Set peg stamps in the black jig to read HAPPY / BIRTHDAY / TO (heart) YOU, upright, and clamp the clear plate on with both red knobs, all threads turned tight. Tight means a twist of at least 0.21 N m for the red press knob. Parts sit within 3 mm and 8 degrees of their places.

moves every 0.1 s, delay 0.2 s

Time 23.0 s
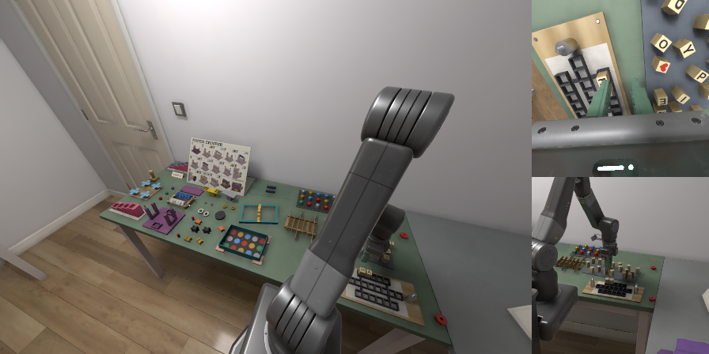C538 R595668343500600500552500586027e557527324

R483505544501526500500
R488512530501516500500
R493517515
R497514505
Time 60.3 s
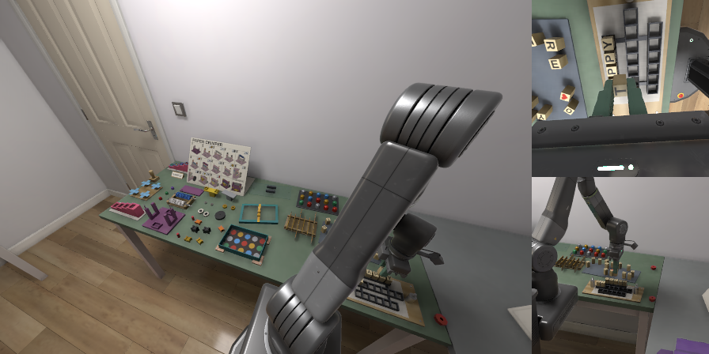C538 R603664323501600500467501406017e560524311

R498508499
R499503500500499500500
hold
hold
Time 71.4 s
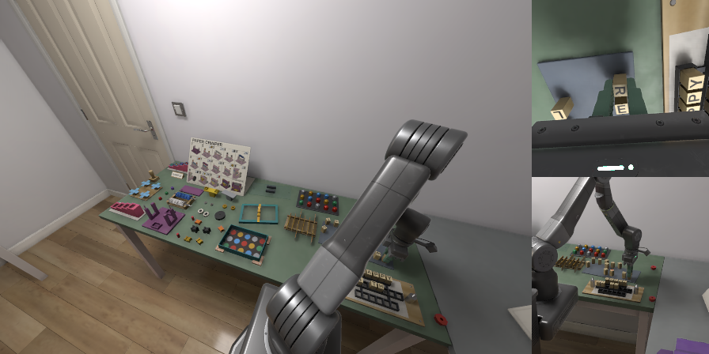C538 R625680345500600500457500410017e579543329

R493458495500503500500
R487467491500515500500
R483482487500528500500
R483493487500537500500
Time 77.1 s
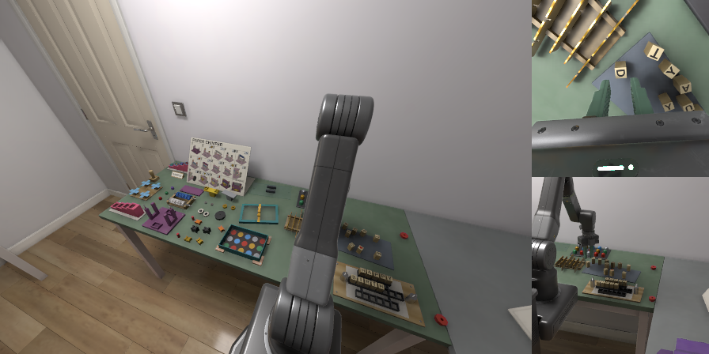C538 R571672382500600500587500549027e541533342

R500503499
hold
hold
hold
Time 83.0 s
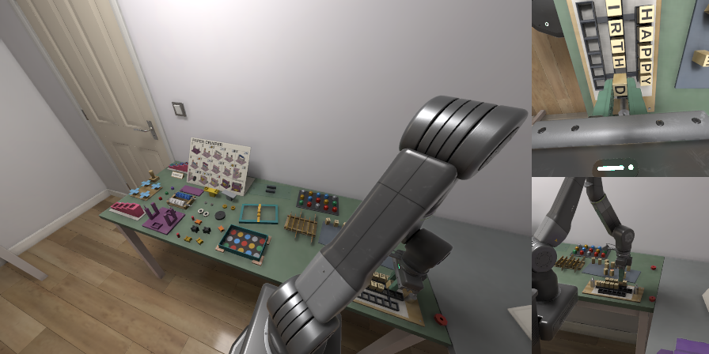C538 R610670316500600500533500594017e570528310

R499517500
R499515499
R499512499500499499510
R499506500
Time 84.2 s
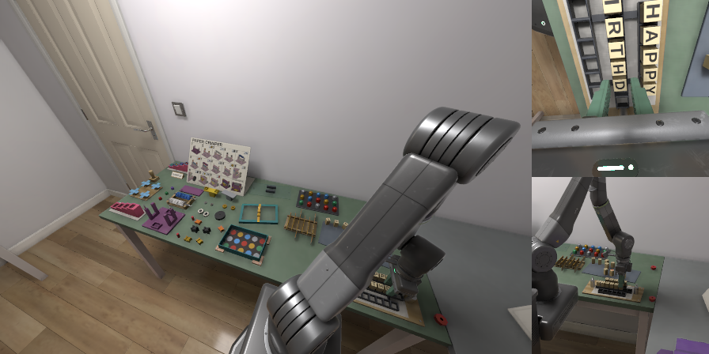C538 R611676316500600500532500595027e575532313

R493493538500484500500
R492499542500482500500
R492499542500481500500
R492499541500481500500
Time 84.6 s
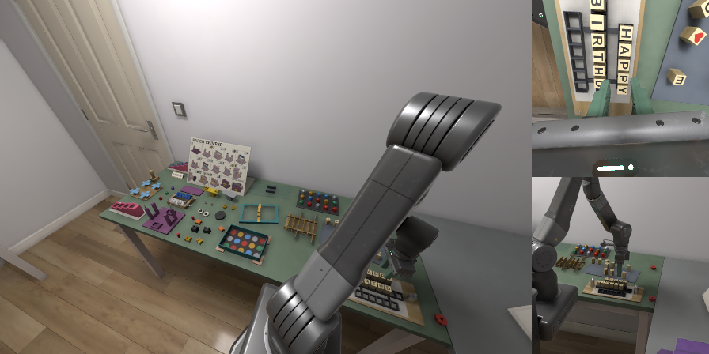C538 R609668328500600500516500599027e566528316

R492500541500481500500
R492500541501481500500
R492499541501481500500
R492499541501481500500
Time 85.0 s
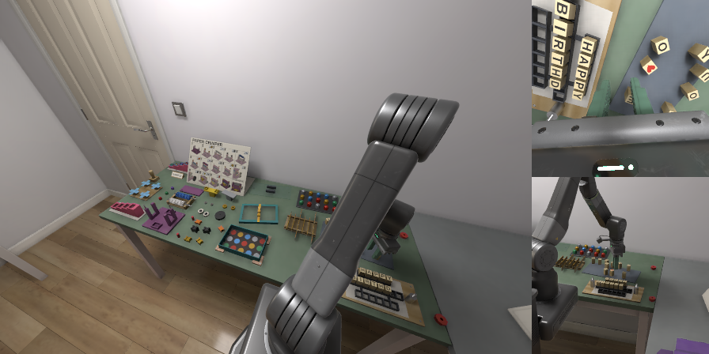C538 R605668346500600499487501599027e562530325

R492500541500481500500
R493499542500481500500
R492500541501481500500
R492501540501481500500
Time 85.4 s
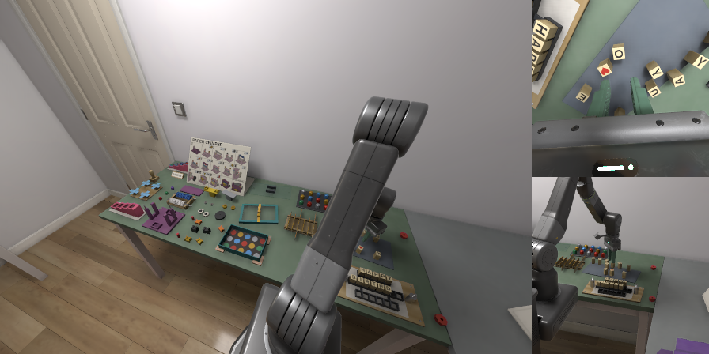C538 R602668365500600500458500591027e559533334

R493504538500483500500
R495511529500488500500
R496517517501494500500
R498514506
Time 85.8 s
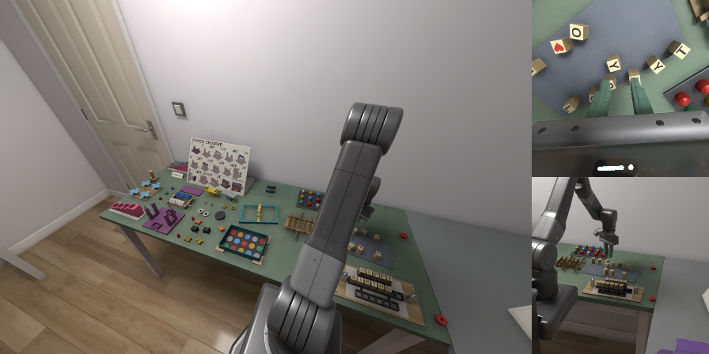C538 R599669383500600500435500576027e556538342

R499508501
hold
hold
hold
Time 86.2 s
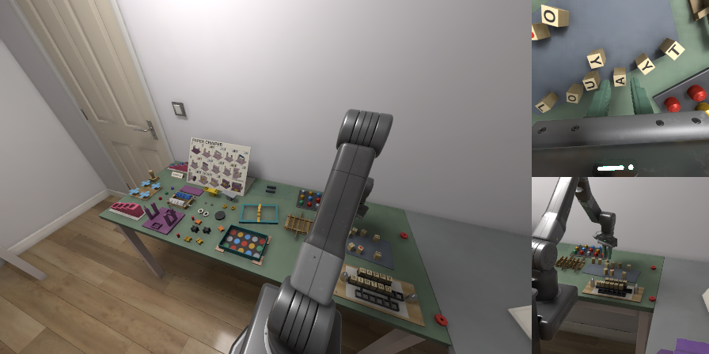C538 R598675387500600500431500572027e557543347

hold
hold
R500499499
hold
R500499499
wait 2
R500503499
R499506499
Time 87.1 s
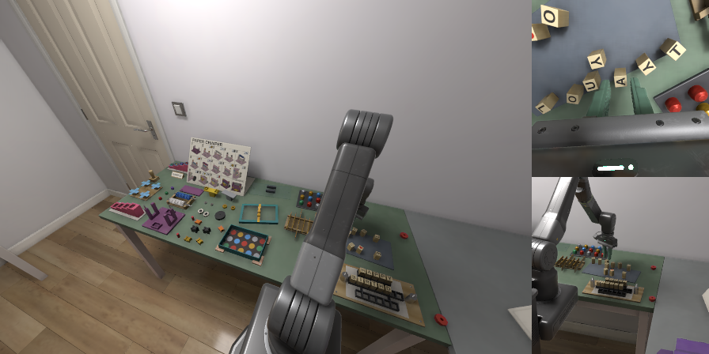C538 R598675387500600500431500572027e557543347

R499511499
R499514500
R500511499
R500505499500500500473
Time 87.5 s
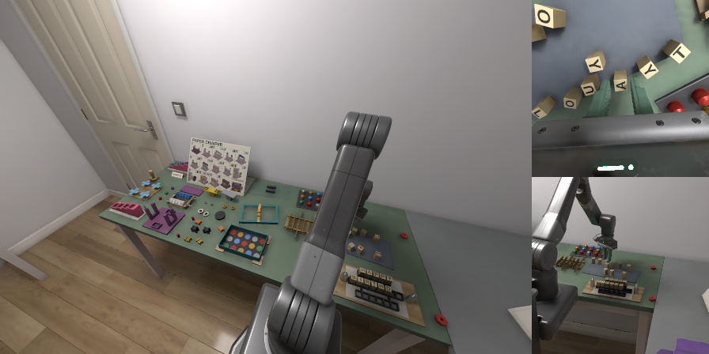C538 R598679387500600500431500572027e558545349

R499502499
hold
hold
R499498500
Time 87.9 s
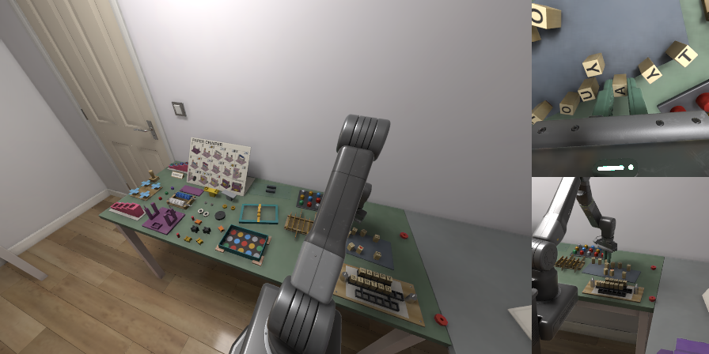C538 R598681387500600500431500572017e559547350

R499489499
R500478499
R500465497
R501458492500498500500
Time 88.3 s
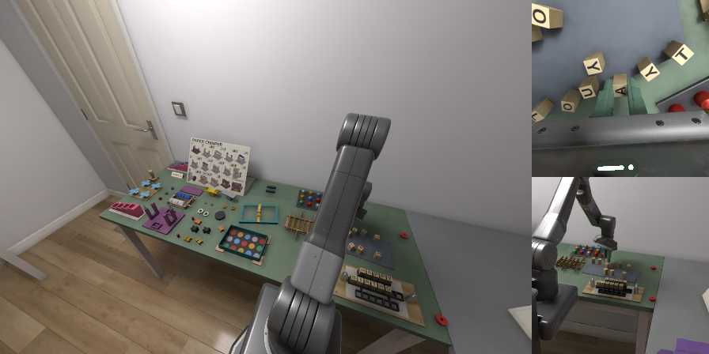C538 R598678387500600500431500572017e558546349

R505467477500492500500
R508481463500484500500
R510492456499472500500
R511498454499461500500
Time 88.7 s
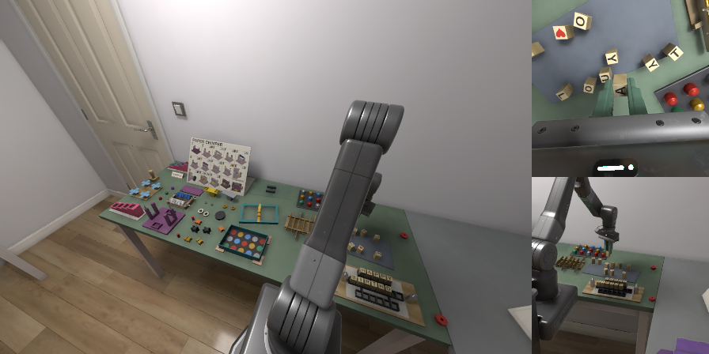C538 R600664380500600501425500566017e555536340

R510500454500456500500
R510499454500456500500
R510499454499456499500
R510499454500455499500
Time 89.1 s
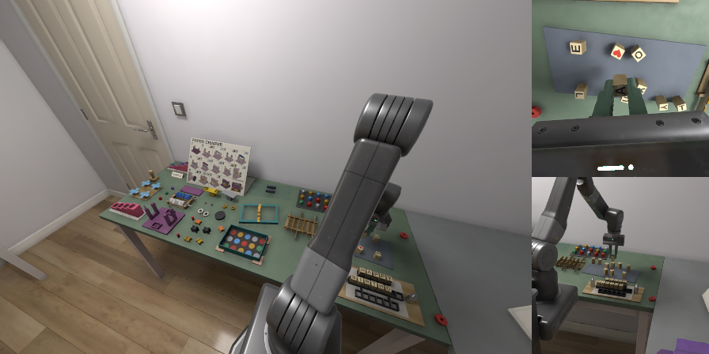C538 R605663361499600501401499513017e558531330

R510500454500455500500
R510500454500455500500
R510499454499455500500
R510499454499457499500
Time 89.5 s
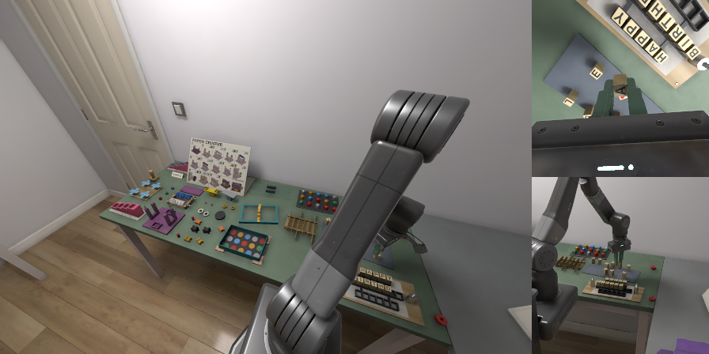C538 R610663341499600501414500449017e562528320

R510501454500463499500
R509504456500471500500
R507512468500483500500
R503518483
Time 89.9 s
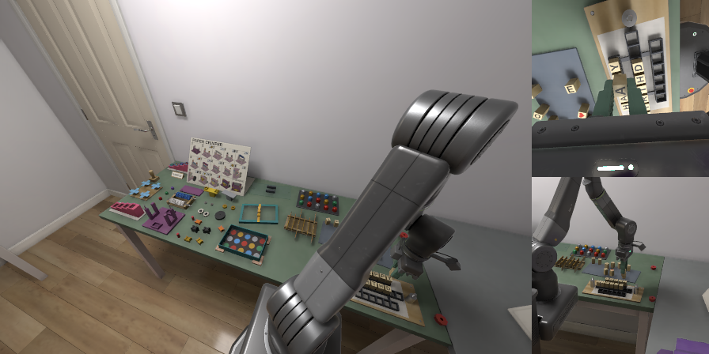C538 R614663321500600501458500409017e566526311

R500515494
R499508498
hold
hold
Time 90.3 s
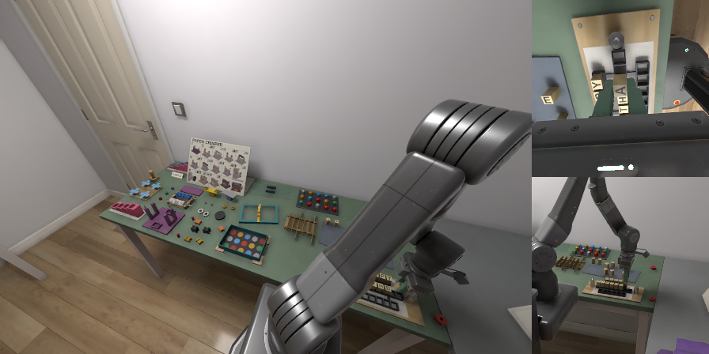C538 R616670314499600500467500406017e572529309

hold
hold
hold
R499499501
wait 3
R498508500500498500500
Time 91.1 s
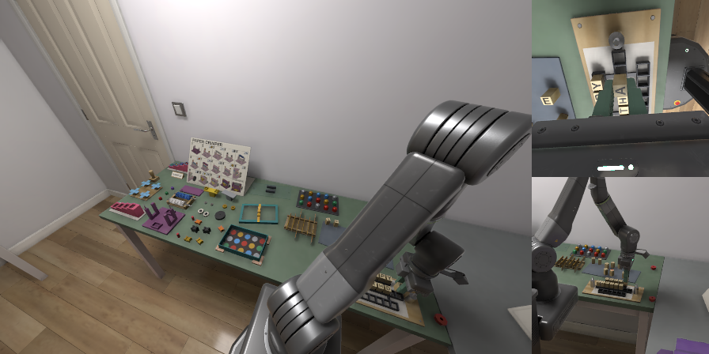C538 R616670314500600500467500406017e573529309

R498516500
R499519500
R499517499
R499514499
R499511500500500499510
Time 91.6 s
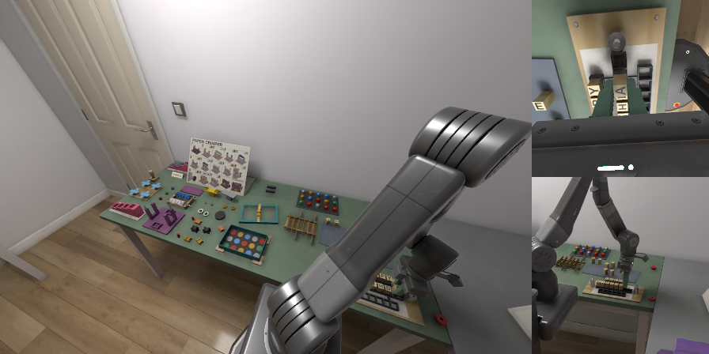C538 R616676314499600500469500405017e577533311

R499508500
hold
hold
R499497499
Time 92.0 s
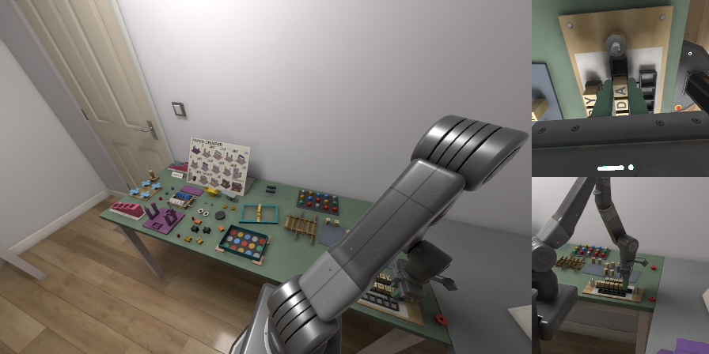C538 R616681314500600500468500405026e581536314

R499489499
R499479501
R496471508
R494469517500504500500
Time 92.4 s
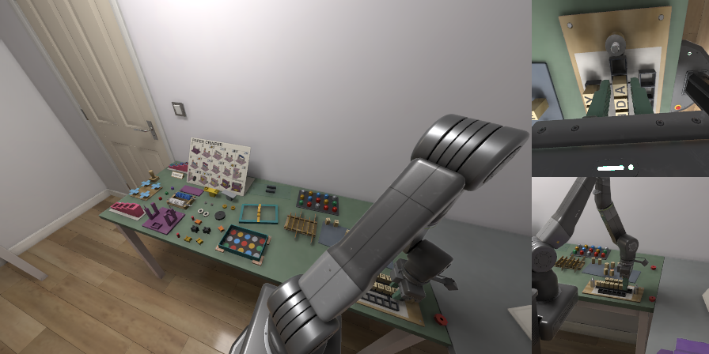C538 R616679314500600500469500405027e579535313

R491479530500518500500
R488492540500532500500
R487499544500540500500
R486500542500543500500
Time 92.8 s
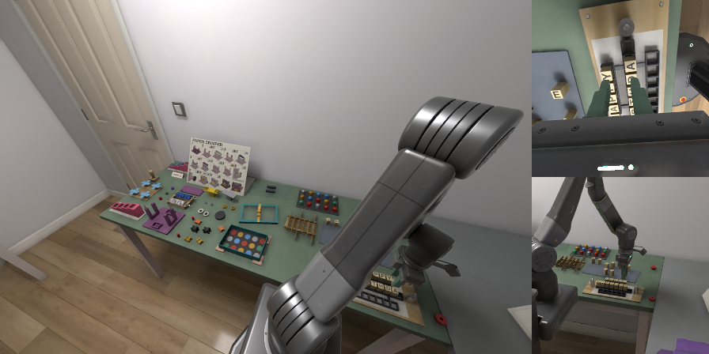C537 R614668322500600500457500410027e569528313

R487500541500544500500
R487500541501545500500
R487499541501545500500
R487499540501545500500
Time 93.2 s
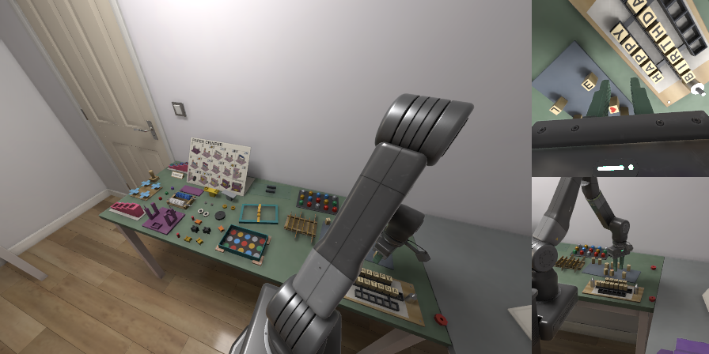C538 R608668340500600499412500452027e564530322

R487499541501545500500
R487500541500544501500
R487501541500539501500
R487504540501532500500
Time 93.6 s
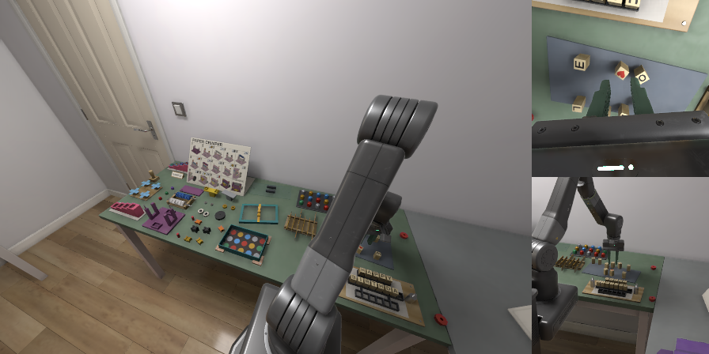C538 R603668358501600500402501518027e559532331

R490512529501519500500
R495518516
R498514506
R499507501
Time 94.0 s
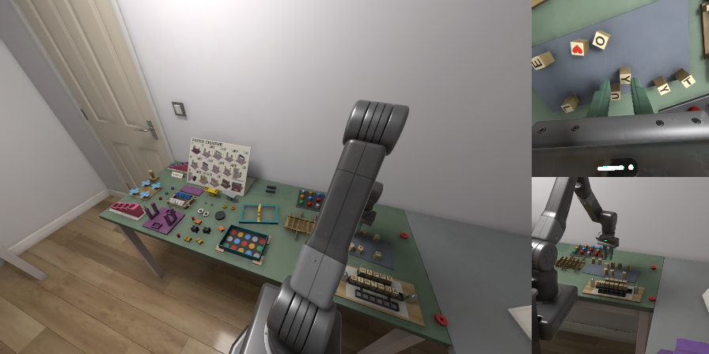C538 R598671375500600500420500560027e557537340

R499502499
hold
hold
hold
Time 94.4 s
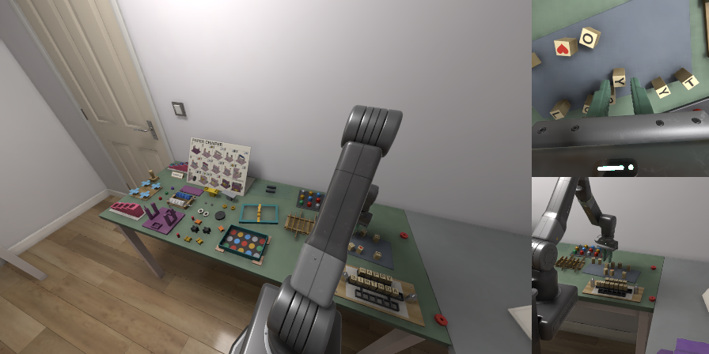C538 R597675377500600500421500561027e558539343

hold
R500500498
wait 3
R500502500500501500500
R500505500500502500500
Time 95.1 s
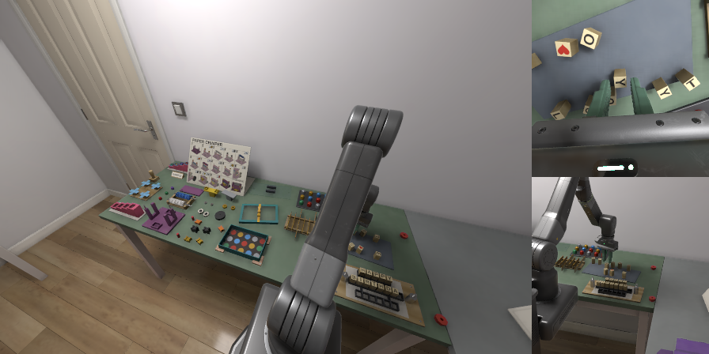C538 R597675376500600500421500561027e558540343

R500510500
R499513499
R499511499
R499506499500500499473
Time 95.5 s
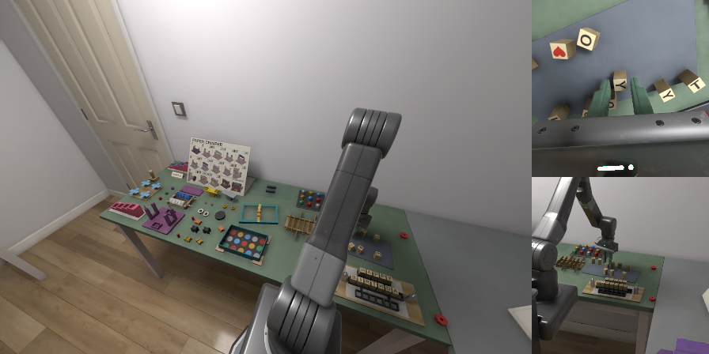C538 R598679376500600500422500562027e559541344

hold
R499499499500500500500
hold
hold
